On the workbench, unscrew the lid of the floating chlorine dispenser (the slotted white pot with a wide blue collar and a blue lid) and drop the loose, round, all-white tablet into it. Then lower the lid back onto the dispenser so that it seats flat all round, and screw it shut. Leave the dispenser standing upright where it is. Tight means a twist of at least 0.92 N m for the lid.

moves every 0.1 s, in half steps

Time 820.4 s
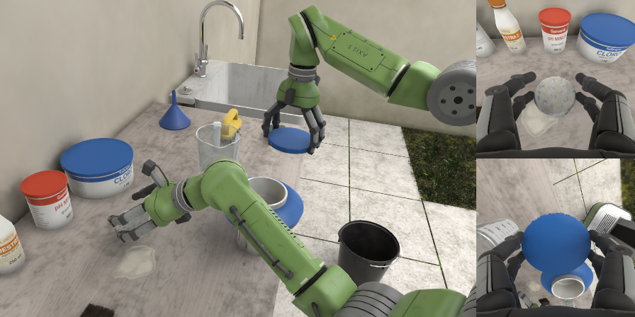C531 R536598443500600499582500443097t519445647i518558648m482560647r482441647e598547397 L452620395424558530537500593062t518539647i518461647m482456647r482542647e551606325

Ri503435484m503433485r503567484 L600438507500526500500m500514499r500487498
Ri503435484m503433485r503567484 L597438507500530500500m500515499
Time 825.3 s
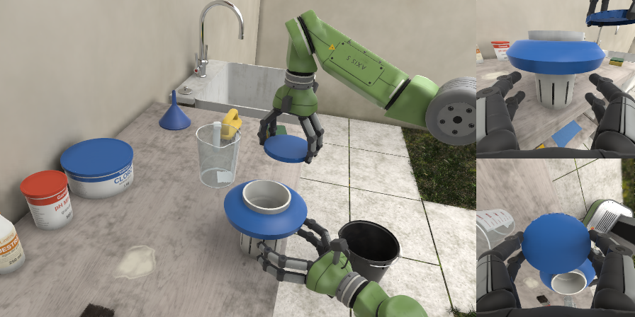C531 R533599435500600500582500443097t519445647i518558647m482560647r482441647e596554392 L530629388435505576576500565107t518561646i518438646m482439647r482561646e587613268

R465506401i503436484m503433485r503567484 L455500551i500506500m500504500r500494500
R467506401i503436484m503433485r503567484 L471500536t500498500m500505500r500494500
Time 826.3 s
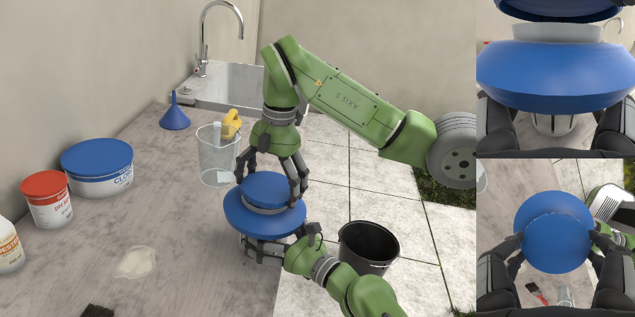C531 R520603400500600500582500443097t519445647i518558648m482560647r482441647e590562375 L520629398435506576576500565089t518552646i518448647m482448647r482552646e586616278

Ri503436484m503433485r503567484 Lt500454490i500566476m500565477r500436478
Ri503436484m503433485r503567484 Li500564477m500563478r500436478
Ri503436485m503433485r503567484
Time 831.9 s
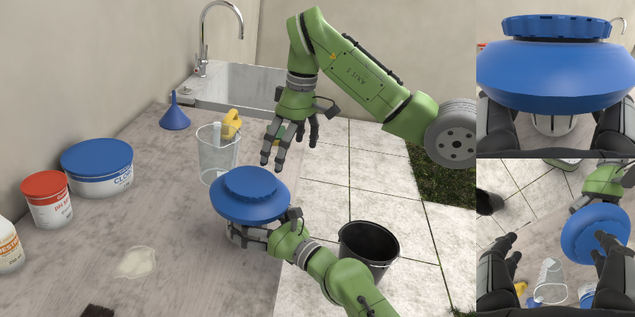C531 R533595425500600500436500423122t518431647i518569647m482569647r482431646e595561387 L512628406435506576576500565086t518550646i518449647m482449647r482550646e584617287

R558494591e531472550 L499514501
R556492585e527474549
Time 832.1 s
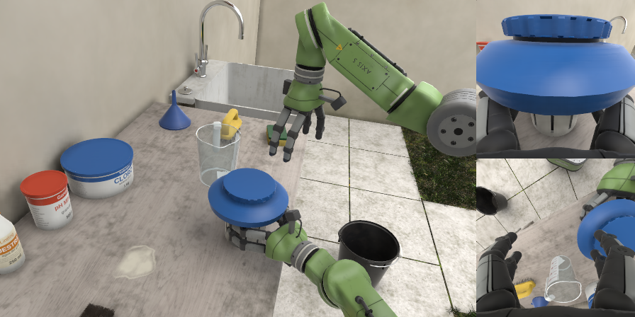C531 R537595432500600500436500423122t518431647i518569647m482569647r482431646e598558392 L512629406435506576576500565086t518550646i518449647m482449647r482550646e584617288

R539494556e516486534
R518498522e505494514
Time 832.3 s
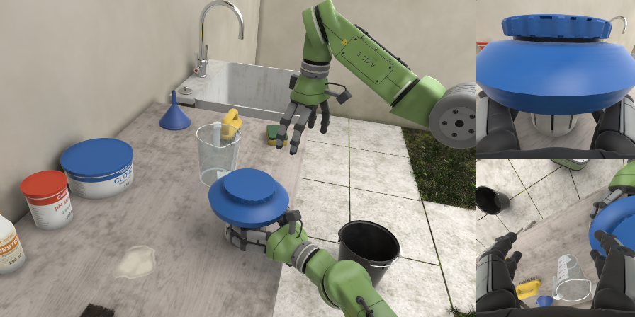C531 R542594440500600500436500423122t518431647i518569647m482569647r482431646e600556395 L512629406435506576576500565086t518550646i518449647m482449647r482550646e584617288

Re498498504
hold
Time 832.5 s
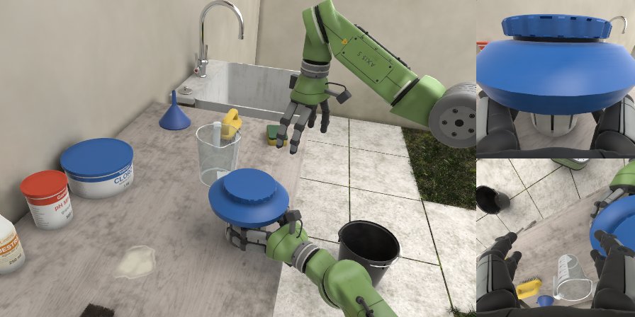C531 R542594440500600500436500423122t518431647i518569647m482569647r482431646e600556396 L512629406435506576576500565086t518550646i518449647m482449647r482550646e584618288

R504498496500500500500
L503498497
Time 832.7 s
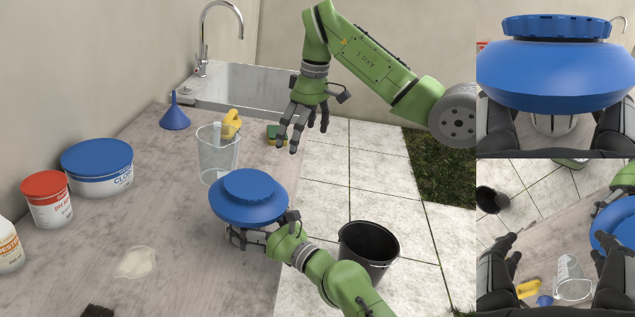C531 R542594440500600500436500423122t518431647i518569647m482569647r482431646e600556396 L512629406435506576576500565086t518550646i518449647m482449647r482550646e584618288

R506498497
hold
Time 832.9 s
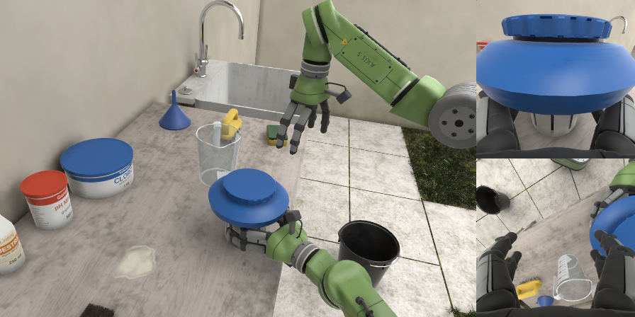C531 R542594440500600500436500423122t518431647i518569647m482569647r482431646e600556396 L512629406435506576576500565086t518550646i518449647m482449647r482550646e584618288

hold
L503498497t500475498i500540494m500539494r500462495
Lt500498500i500504500m500504500r500496500
Lt500501500i500499500m500499500r500501500
Lt500501500i500499500m500499500r500501500
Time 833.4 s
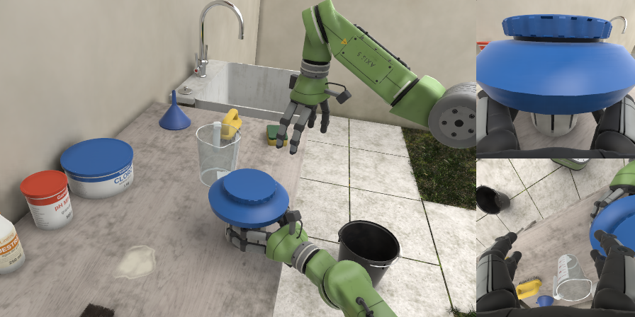C531 R542594440500600500436500423122t518431647i518569647m482569647r482431646e600556396 L512629406435506576576500565089t518552646i518448647m482448647r482552646e584618288

L504498496t500501500i500499500m500499500r500501500
L506498495t500502500i500498500m500498500r500501500
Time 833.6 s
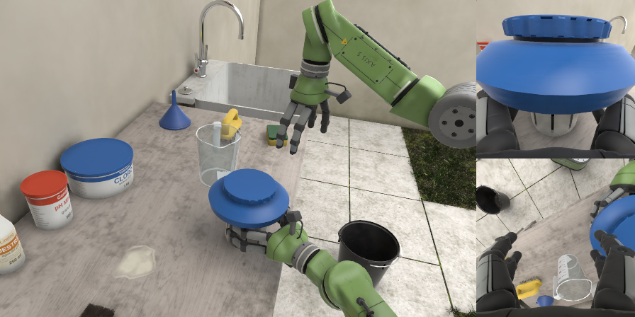C531 R542594440500600500436500423122t518431647i518569647m482569647r482431646e600556396 L512629405435506576576500565092t518554646i518446647m482446647r482553646e584618288

L510498490t500508500i500492500m500492500r500507500
L518498481t500512500i500487500m500487500r500512500
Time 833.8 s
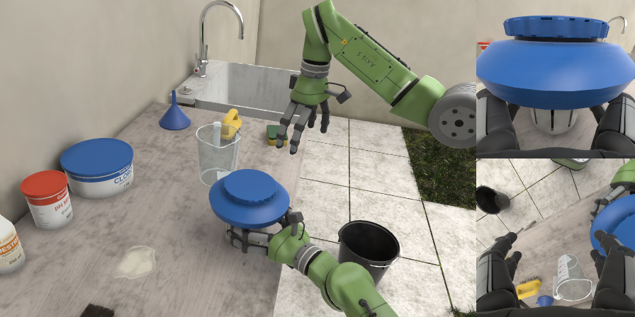C531 R542594440500600500436500423122t518431647i518569647m482569647r482431646e600556396 L513629404435506576576500565101t518558646i518441647m482442647r482557646e584617287

L539498454t500509500i500491500m500491500r500510500
L563496427t500503500i500497500m500497500r500505500
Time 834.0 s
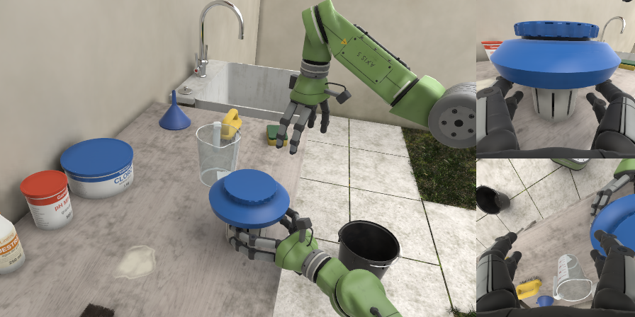C531 R542594440500600500436500423122t518431647i518569647m482569647r482431646e600556396 L518629399435506576576500565114t518565646i518435647m482435647r482564646e586617282

L573488414i500501500
L575480413
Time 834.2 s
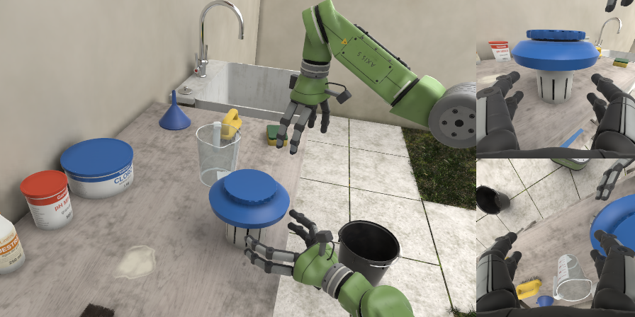C531 R542594440500600500436500423122t518431647i518569647m482569647r482431646e600556396 L526627390435506576576500565113t518564646i518436647m482436647r482564646e588614271

L570468417
L563460427
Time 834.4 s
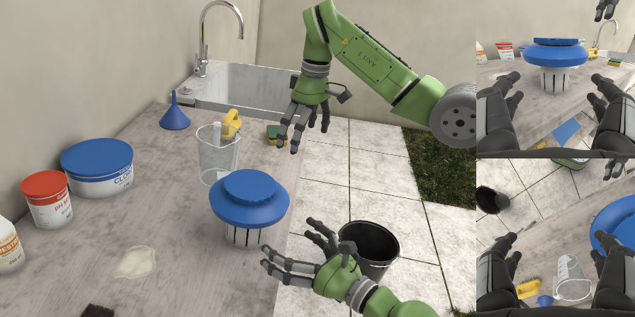C531 R542594440500600500436500423122t518431647i518569647m482569647r482431646e600556396 L533624381435506576576500565112t518564646i518436647m482436647r482564646e587610261

L539470454
L515486483
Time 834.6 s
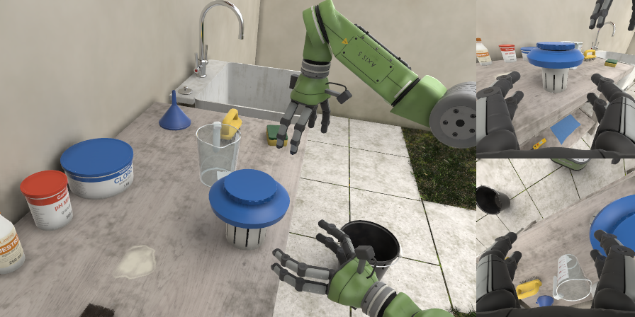C531 R542594440500600500436500423122t518431647i518569647m482569647r482431646e600556396 L536621377435506576576500565112t518564646i518436647m482436647r482564646e584607254

hold
hold
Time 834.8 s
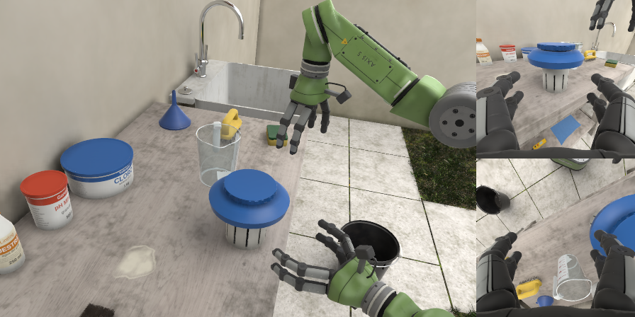C531 R542594440500600500436500423122t518431647i518569647m482569647r482431646e600556396 L536621377435506576576500565112t518564646i518436647m482436647r482564646e583606254

hold
hold
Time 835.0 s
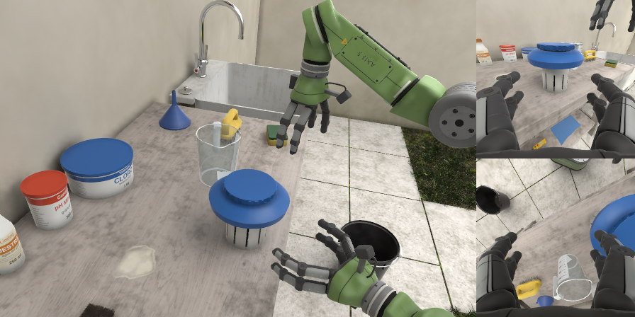C531 R542594440500600500436500423122t518431647i518569647m482569647r482431646e600556396 L536621378435506576576500565112t518564646i518436647m482436647r482564646e583606254

L504500499
L504500499
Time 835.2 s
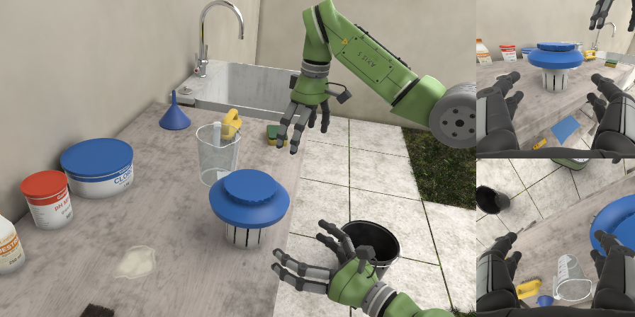C531 R542594440500600500436500423122t518431647i518569647m482569647r482431646e600556396 L536621377435506576576500565112t518564646i518436647m482436647r482564646e583606254

L504500499
hold
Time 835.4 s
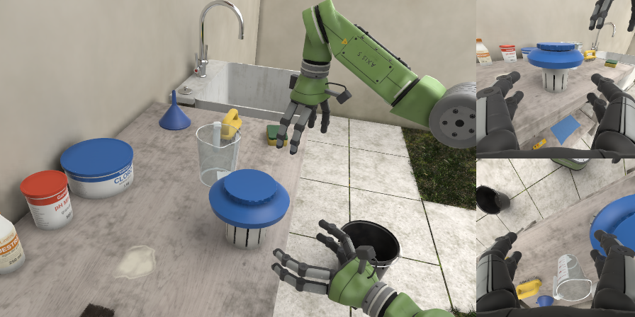C531 R542594440500600500436500423122t518431647i518569647m482569647r482431646e600556396 L536621377435506576576500565112t518564646i518436647m482436647r482564646e583606254

hold
hold
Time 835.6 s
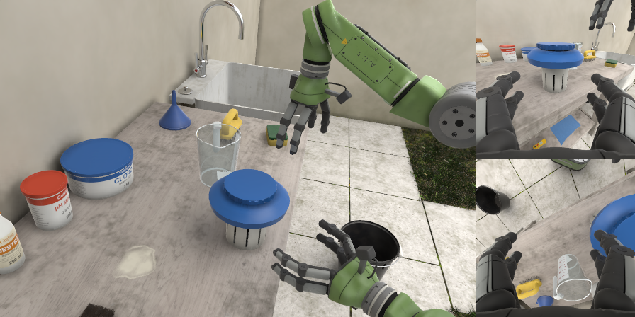C531 R542594440500600500436500423122t518431647i518569647m482569647r482431646e600556396 L536622377435506576576500565112t518564646i518436647m482436647r482564646e583606254

hold
hold
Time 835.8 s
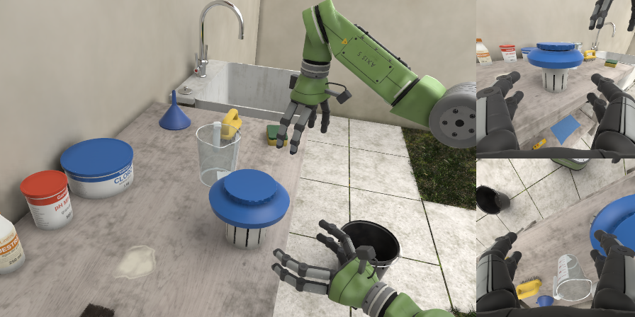C531 R542594440500600500436500423122t518431647i518569647m482569647r482431646e600556396 L536622377435506576576500565112t518564646i518436647m482436647r482564646e583606254

hold
hold
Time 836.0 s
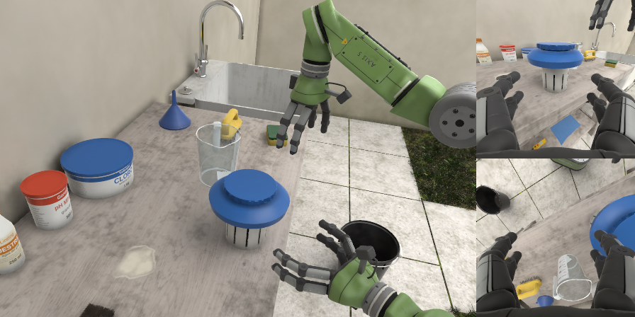C531 R542594440500600500436500423122t518431647i518569647m482569647r482431646e600556396 L536622377435506576576500565112t518564646i518436647m482436647r482564646e583606254

done
